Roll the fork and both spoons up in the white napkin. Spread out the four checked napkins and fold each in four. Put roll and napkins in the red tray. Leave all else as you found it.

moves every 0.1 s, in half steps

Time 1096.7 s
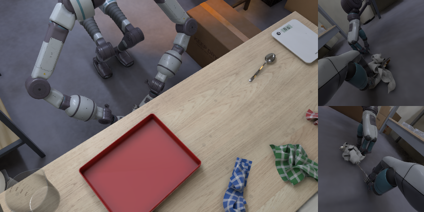C561 R439945458500600500600500505000t521550652i531566654m505570654e334810454 L471944491500600500560501580000t521450651i526433653m505433652e542840598

L502502502
hold
R498500496 L504500504
hold
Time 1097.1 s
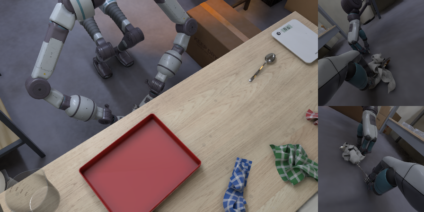C561 R439945458500600500600500505000t521550652i531566654m505570654e334810454 L471944491500600499560501580000t521449651i526432653m505433652e542840598

hold
L502502502
Rt504529487i498481491m501487493
hold
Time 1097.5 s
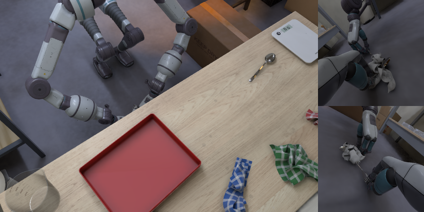C561 R439945458500600500600500505000t521550652i531566654m505570654e334810454 L471944491500600499560501580000t521449651i526432654m505433653e542840598

hold
hold
R496498496
hold
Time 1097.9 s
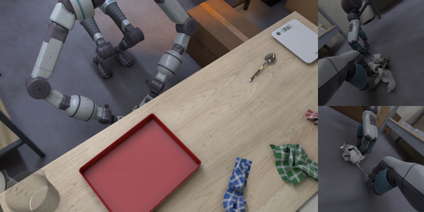C561 R439945458500600500600500505000t521550652i531567654m505570654e334810454 L471944491500600499560501580000t521449651i526432654m505433653e542840598

L504502504
hold
R497500494
hold
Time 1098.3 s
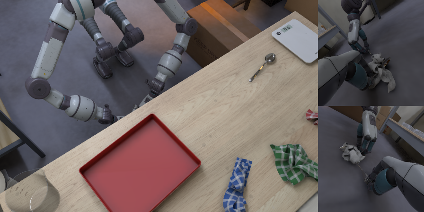C561 R439945458500600500600500505000t521551652i531567654m505571654e334810454 L471944491499600499560501580000t521449651i526432654m505433653e542840598

L506502505
hold
hold
hold
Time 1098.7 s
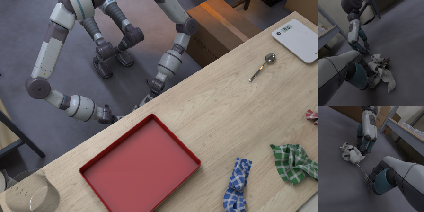C561 R439945458500600500600500506000t521551652i531567654m505571654e334810454 L471944491499600499560501580000t521449651i526432654m505433653e542840598

hold
hold
hold
R495500493t503529487m502486493
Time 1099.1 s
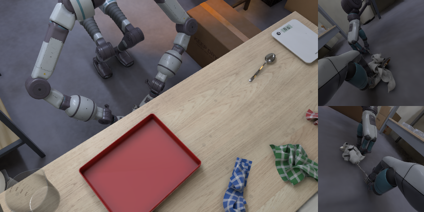C561 R439945458500600500600500505000t522551652i531567654m505571654e334810454 L471944491499600499560501580000t521449651i526431654m505432653e542840598

hold
L506502505
R495500493 L505502507
hold
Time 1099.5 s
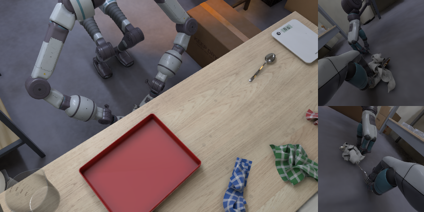C561 R439945458500600500600500505000t522551652i531567654m507571654e334810454 L471944491499600499560501580000t521448651i526431654m505432653e542840598

hold
hold
L506502505
hold
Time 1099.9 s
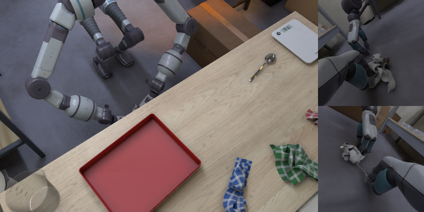C561 R439945458500600500600500505000t522551652i531567654m507571654e334810454 L471944491499600499560501580000t521448651i526431654m505432653e542840598

hold
hold
hold
hold
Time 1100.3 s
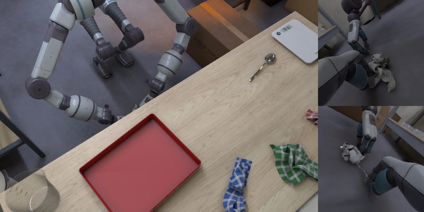C561 R439945458500600500600500505000t522551652i531567654m508571654e334810454 L471944491499600499560501580000t521448651i526431654m505432653e542840598

R493500493
hold
hold
R493502493 L507504507
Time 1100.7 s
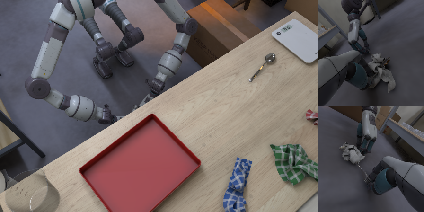C561 R439945458500600500600500505000t522551652i531567654m508571654e334810454 L471944491499600499560501580000t521448651i526431654m505432653e542840598

hold
R493500491
R493500491 L507502507
hold
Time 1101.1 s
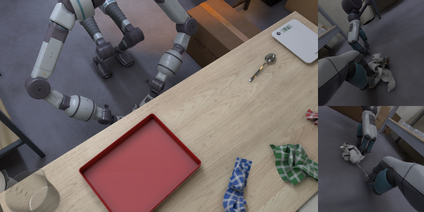C561 R439945458500600500600499506000t522552652i531567654m508571654e334809454 L471944491499600499560501580000t521448651i526430654m505432653e542839598

hold
hold
hold
hold
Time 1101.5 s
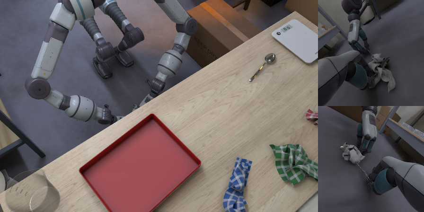C561 R439945458501600500600499506000t522552652i531567654m508571654e334809454 L471944491499600499560501580000t521447651i526430654m505431653e542839598

Rt503527488m499484492
hold
hold
hold
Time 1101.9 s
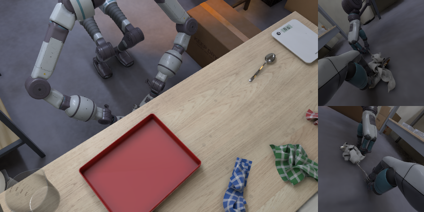C561 R439945458501600500600499506000t522552652i531567654m506571654e334809454 L471944491499600499561501580000t521447651i526430654m505431653e542839598

hold
hold
hold
hold
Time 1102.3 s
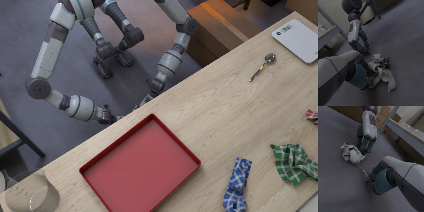C561 R439945458501600500600499506000t522552652i531567654m506571654e334809453 L471944491499600499561501580000t521447651i526430654m505431653e542839598

hold
hold
hold
hold
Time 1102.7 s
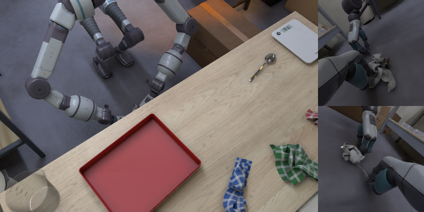C561 R439945458501600500600499506000t522552652i531567654m505571654e334809453 L471944491499600499561501580000t521447651i526430654m505431653e542839598

hold
hold
Rt502527488m501483491
hold
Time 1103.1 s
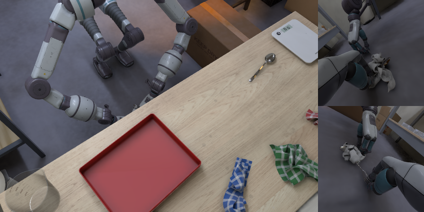C561 R439945458500600500600500506000t522552652i531567654m505571654e334809453 L471944491499600499561501580000t521447651i526430654m505431653e542839598

hold
hold
hold
hold
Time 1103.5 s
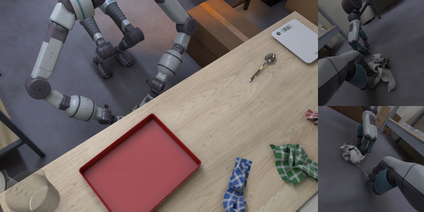C561 R439945458500600500600499506000t522552652i531567654m505571654e334809453 L471944491499600499561501580000t521447651i526430654m505431653e542839598

hold
hold
hold
hold
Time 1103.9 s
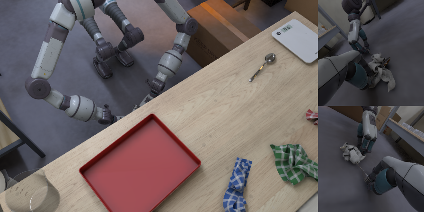C561 R438945458500600501600500506000t522552652i531567654m505571654e334809453 L471944491499600499561501580000t521447651i526430654m505431653e543839598

hold
hold
hold
Rt501526488m502482490
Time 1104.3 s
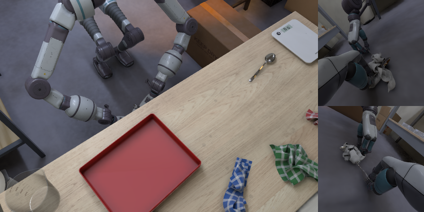C561 R438945458500600501600500506000t522551652i531567654m504571654e334809453 L471944491499600499561501580000t521447651i526430654m505431653e542839598

hold
hold
hold
hold
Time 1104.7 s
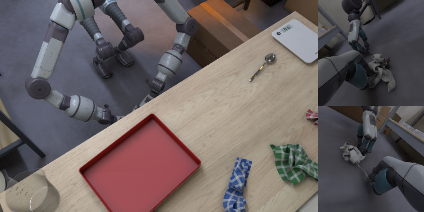C561 R439945458500600501600499506000t522551652i531567654m503571654e334809453 L471944491499600499561501580000t521447651i526430654m505431653e542839598

hold
hold
hold
hold
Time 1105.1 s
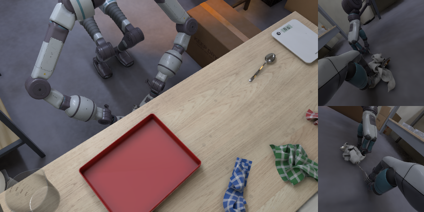C561 R439945458501600501600499506000t522551652i531567654m503571654e334809453 L471944491499600499561501580000t521447651i526430654m505431653e542839598

hold
hold
hold
Rt501526489i498480491m504481490
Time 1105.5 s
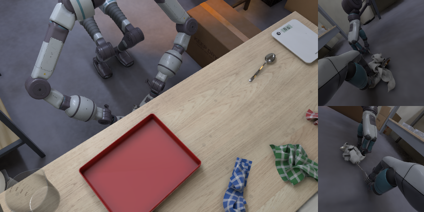C561 R439945458501600501600499506000t522551652i531567654m504571654e334809453 L471944491499600499561501580000t521447651i526430654m505431653e542839598

R491500489 L507504509
Rt500526488m501482490
Ri501481492m497486493
R493502491t504525489m498485492 L507502507
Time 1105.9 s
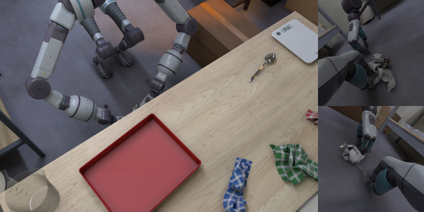C561 R438945458500600500600500506000t518553652i527568654m506570653e334809453 L472944492499600499561501580000t521447651i526431654m505431653e543839599

Rt505525489m502483490
Ri501478490m501489493
Rt504522490i501476489m500493496
Rm499494497
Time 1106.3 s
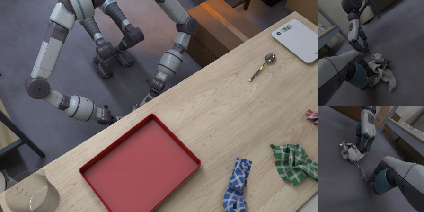C561 R438945457500600500600500505000t521554651i529569655m507563650e334809453 L472944492500600499561501580000t521448651i526431654m505431653e543839599

Rt505525489i503477490m499497500
hold
Ri497476489
hold
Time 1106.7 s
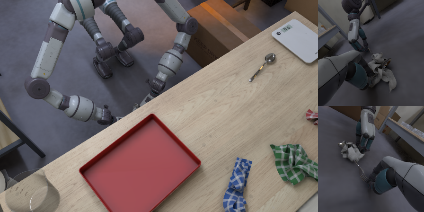C561 R438945457500600500600500505000t520555651i526570655m506562651e334809454 L472944492500600500561501580000t521448651i526431654m505431653e543839599

hold
hold
R496500496
hold
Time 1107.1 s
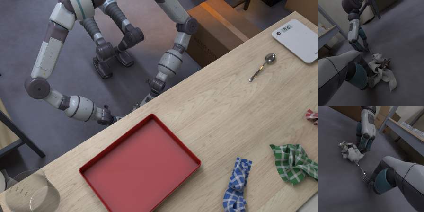C561 R438945457500600500600500505000t520555651i524570655m506562651e334809453 L472944492500600499561501580000t521448651i526431654m505431653e543839599

Rt504523490m501497499 L504502502
hold
R496500496 L504500504
L504500504
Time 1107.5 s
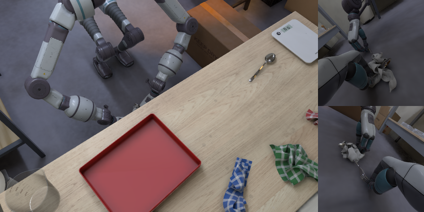C561 R438945457500600500600500505000t520555651i525570655m506562651e334809453 L472944492499600499561501580000t521448651i526431654m505431653e543839599

hold
Rt502523489
hold
hold
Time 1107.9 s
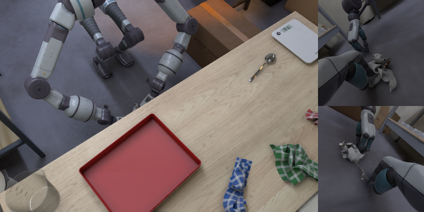C561 R438945457500600500600500505000t520555651i525570655m507562651e334809453 L472944493500600499561501580000t521448651i526431654m505431653e543839599

hold
Rt501522490i504474488
hold
hold
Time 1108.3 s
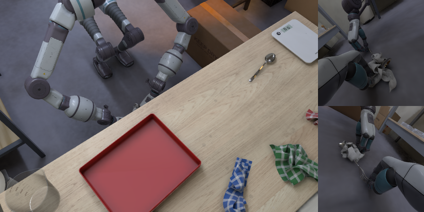C561 R438945457500600500600500505000t521555651i528570655m507562651e334809453 L472944493500600499561501580000t521448651i526431654m505431654e543839599

hold
hold
hold
hold
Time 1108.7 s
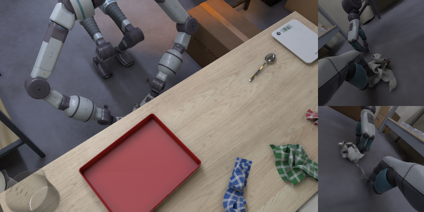C561 R438945457500600500600500505000t521555651i528570655m507562651e334809453 L472944493499600499561501580000t521448651i526431654m505431654e543839599

hold
hold
hold
hold
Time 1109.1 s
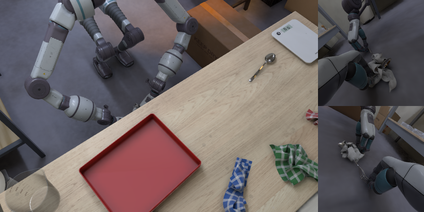C561 R438945457500600500600500505000t521555651i528570655m507562651e334809453 L472944493499600499561501580000t521448651i526431654m505431654e543839599

hold
hold
hold
Rt499521490i500473487
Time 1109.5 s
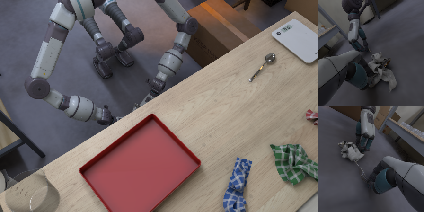C561 R438945457500600500600500505000t521555651i529570655m507562651e334809453 L472944493499600499561501580000t521448651i526431654m505431654e543839599

hold
hold
hold
hold
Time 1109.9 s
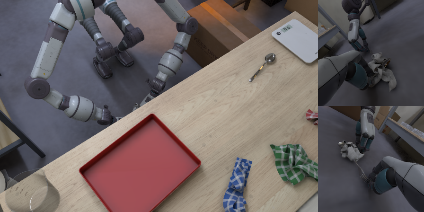C561 R438945457500600500600500505000t521555651i531569655m507562651e334809454 L472944493499600500561501580000t521448651i526431654m505431654e543839599

hold
hold
hold
hold
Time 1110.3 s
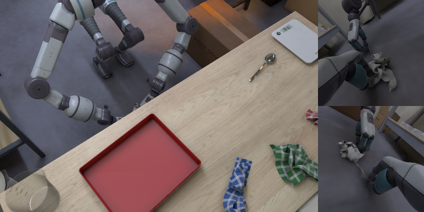C561 R438945457500600500600500505000t521555651i531569655m507562651e334809454 L472944493499600500561501580000t521448651i526431654m505431654e543839599

hold
hold
hold
hold
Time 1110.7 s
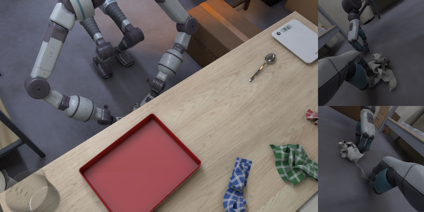C561 R438945457500600500600500505000t521555651i531569655m507562651e334809454 L472944493499600500561501580000t521448651i526431654m505431654e543839599

hold
hold
Rt499521491
hold
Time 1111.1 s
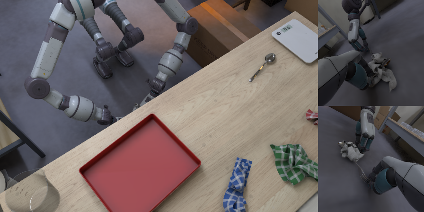C561 R438945457500600500600500505000t521555651i531569655m507562651e334809454 L472944493499600500561501580000t521448651i526431654m505431654e543839599

hold
hold
hold
hold
